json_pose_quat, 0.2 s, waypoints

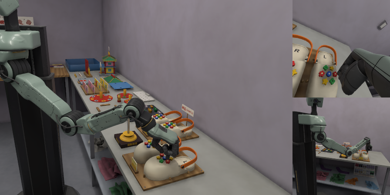R 465 700 117, 3 9 -100, 25 96 9, 0, tips 27 53 96, 23 58 149, 8 52 90, -14 49 80. Base. Camera 1264 453 667, -93 17 -33, 16 99 4
{"arm": {"position": [0.465, 0.700, 0.117], "rotation": [0.007, 0.129, 0.991, 0.046], "gripper": 0.000, "thumb": [0.027, 0.053, 0.096], "index": [0.023, 0.058, 0.149], "middle": [0.008, 0.052, 0.090], "ring": [-0.014, 0.049, 0.080]}, "base": [0.000, 0.000, 0.000]}

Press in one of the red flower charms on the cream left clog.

{"arm": {"position": [0.467, 0.707, 0.113]}}
